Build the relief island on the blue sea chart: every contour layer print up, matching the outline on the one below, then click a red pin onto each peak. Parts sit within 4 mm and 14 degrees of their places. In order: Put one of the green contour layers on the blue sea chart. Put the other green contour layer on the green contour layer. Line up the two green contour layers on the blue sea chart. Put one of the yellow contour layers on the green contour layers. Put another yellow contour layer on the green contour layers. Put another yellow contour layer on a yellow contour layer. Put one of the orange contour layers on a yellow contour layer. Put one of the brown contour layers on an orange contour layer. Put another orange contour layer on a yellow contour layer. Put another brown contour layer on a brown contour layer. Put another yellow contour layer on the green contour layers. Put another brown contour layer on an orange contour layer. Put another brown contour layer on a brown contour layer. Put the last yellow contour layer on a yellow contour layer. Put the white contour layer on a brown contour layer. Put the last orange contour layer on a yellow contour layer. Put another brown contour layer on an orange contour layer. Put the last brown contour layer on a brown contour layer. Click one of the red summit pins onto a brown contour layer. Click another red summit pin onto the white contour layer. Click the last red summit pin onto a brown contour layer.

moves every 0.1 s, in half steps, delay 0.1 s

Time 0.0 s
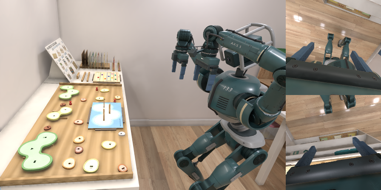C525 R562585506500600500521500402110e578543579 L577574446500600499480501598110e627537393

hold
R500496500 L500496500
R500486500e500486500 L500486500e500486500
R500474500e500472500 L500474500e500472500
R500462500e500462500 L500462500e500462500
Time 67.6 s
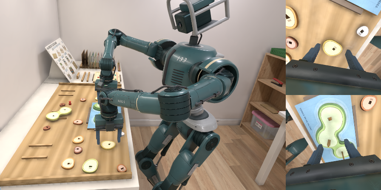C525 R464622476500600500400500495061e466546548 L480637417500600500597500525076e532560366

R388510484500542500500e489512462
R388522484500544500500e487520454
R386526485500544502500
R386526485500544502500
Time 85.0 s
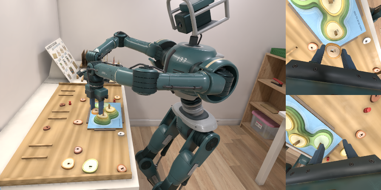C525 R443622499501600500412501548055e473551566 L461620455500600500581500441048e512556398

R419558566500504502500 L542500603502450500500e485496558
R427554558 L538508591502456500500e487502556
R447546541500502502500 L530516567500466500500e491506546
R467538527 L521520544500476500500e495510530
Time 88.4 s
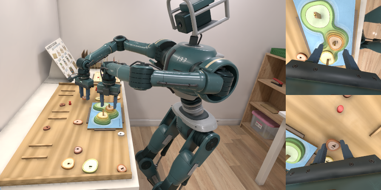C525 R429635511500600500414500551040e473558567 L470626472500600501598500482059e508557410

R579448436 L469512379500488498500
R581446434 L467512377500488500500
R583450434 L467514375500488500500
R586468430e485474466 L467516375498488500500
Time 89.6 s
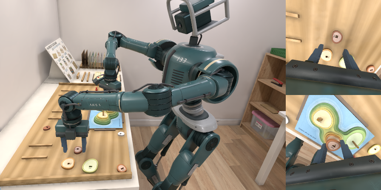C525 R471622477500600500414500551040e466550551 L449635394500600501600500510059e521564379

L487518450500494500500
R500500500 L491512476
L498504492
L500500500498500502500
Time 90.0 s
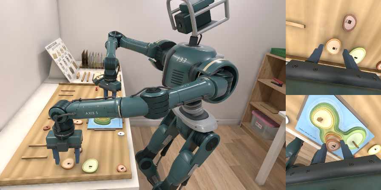C525 R471622477500600500414500551040e466550551 L446638385501600501599499514059e520568381

hold
hold
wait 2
L498498500
hold
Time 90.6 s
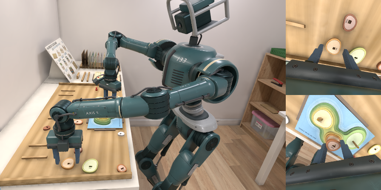C525 R471622477500600500414500551040e466550551 L446638385500600500599500514059e520568380

L498500502
hold
hold
hold
R500508500 L500512500e498500504
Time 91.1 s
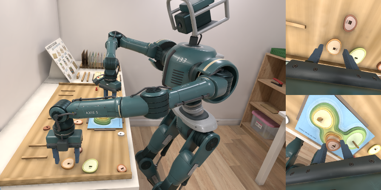C525 R471622477500600500414500551040e466550551 L446638385500600500599500513059e520568381

R500514500 L498524500e494506510
R500516500 L498522500
R500514500 L500512500500500500474
R500508500 L500504500
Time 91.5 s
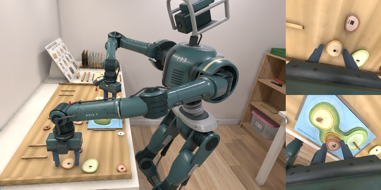C525 R472625477500600500414500551040e466551550 L446641385500600500599500514059e519569382

R500504500
R500502500
hold
hold
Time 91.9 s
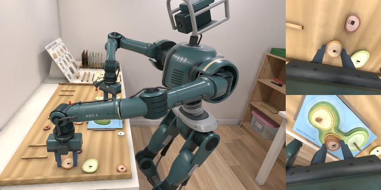C525 R472626477500600500414500551040e466551550 L446641385500600500599500514045e519569382

R500508500
R500516500
R500516500
R500512500500500500510
hold
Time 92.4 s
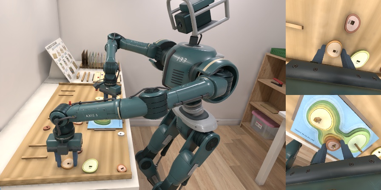C525 R472628477500600500414500551040e466552550 L446641385500600500599500514045e519569382

hold
hold
R498498500 L500498502
R496482500500498500500 L502486512
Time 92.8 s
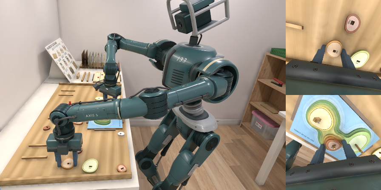C525 R472629477500600500414500551050e466553550 L446641385500600500599500514045e519569382

R490462502500494500495 L507474526
R464456509500478500500 L513468552500498500500
R432466518500458500500e508486520 L520468578
R406488522500440500500e506494518 L524468597500496500500
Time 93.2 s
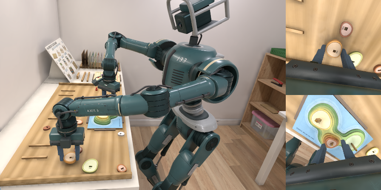C525 R468623478500600500410500544045e467550552 L447637391500600500599500514045e520566380

R391508528500430500500 L526466609
R385522529500424500500 L527466613502496498500
R383526531500424500500 L527466613502496498500e487472524
R383526529500424502500 L527466613500496500500e483468532
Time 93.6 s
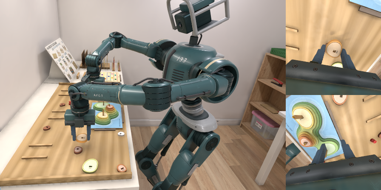C525 R446623483501600500400501497045e467552554 L453630414500600500599500517045e520560381

R383526529500424502500 L529466613500496500500
R383526529500424502500 L529468613
R383526529500424502500 L526468611502496498500
R393526524500430502500 L524476605
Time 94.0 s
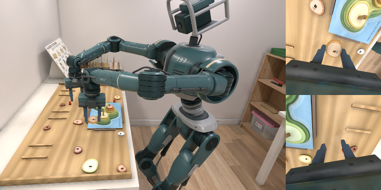C525 R420628489501600500417501445045e465557548 L459622438500600500598500519045e515554389

R406526520500440502500 L522484594500498500500e481486552
R438532513500460502500 L518498572500498500500e485492544
R470538507500478502500 L513508548e491498530
R488528500 L507508524e494504516
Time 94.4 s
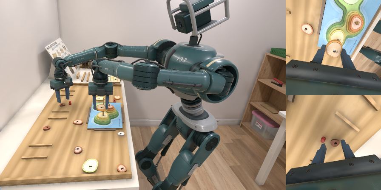C525 R401634494501600499447500415045e463564535 L464619458500600500598500522045e511552400

L500502508
hold
hold
R500512502500506500500 L500508500
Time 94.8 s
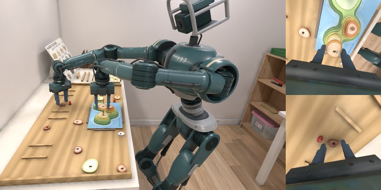C525 R400638494500600499450500413045e463567532 L465620461500600500598499522045e511553402

R500524500500510500500 L500514500
R500524498500508500500 L500518500500498500500
R498512498500504502474 L500516500
hold
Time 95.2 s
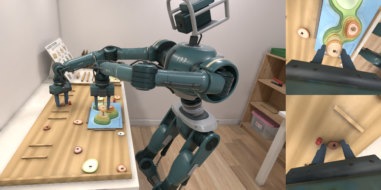C525 R400641494500600499446500416045e463569531 L465622461500600500597500522045e510554402

hold
hold
R500502500 L500502500
hold
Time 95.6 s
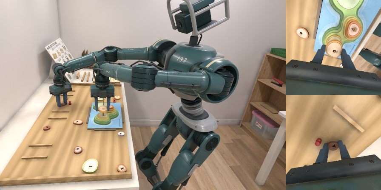C525 R400642494500600499446499416031e463569531 L465624461500600500597500523045e510555402

hold
L500524500
L500544500
L500540500
L498520500500500500510
